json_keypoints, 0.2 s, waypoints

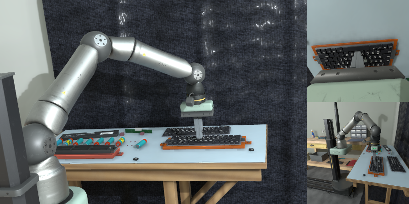R 527 -369 44, 0 0 -100, -1 100 0, 0. Camera -1032 -644 548, 94 26 -23, 24 -96 -10
{"arm": {"points": [527.4, -368.7, 163.8, 527.2, -379.2, 43.8, 527.0, -359.2, 43.8]}}

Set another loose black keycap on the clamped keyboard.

{"arm": {"points": [517.9, -403.3, 168.9, 518.5, -426.1, 48.9, 516.8, -381.1, 48.8]}}
